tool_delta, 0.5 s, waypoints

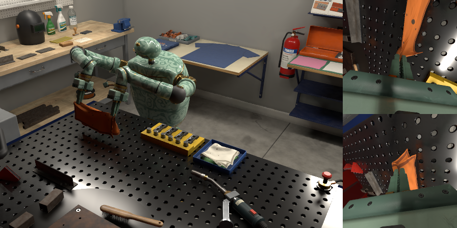R -496 856 1760, -25 90 -37, 50 45 74, 2. L -287 856 1619, -25 89 -37, 50 45 74, 5. Base. Camera 1026, 0 47 88, 100 -1 0

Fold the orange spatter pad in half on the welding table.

R500489510503500500498 L499487511503500500502 B500500500
